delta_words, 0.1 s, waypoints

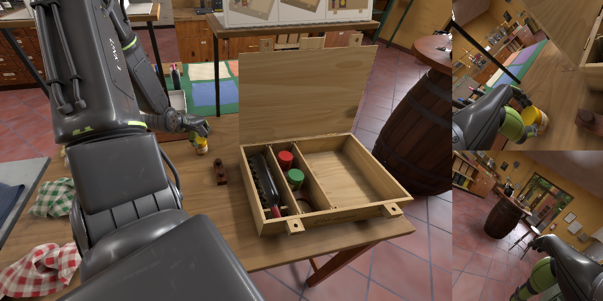R 568 310 -222, 31 91 27, 68 -41 61, 96, tips 15 -12 123, 21 106 124, 4 106 125, -13 107 122, -28 104 102. L -93 471 525, 7 99 15, -41 16 -90, 39, tips 15 -20 124, 24 -73 125, 6 -76 125, -9 -40 59, -21 -40 53. Base. Head 55 45. Camera 537, 0 71 71, 100 0 0

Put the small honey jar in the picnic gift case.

R left 1 tipaway 0t500500500i500500500r500500500 L left 1 tipnear 1 ccw 1 close 14t501485497i499510498m500507498r500500499l500499498 B500500500 E496501
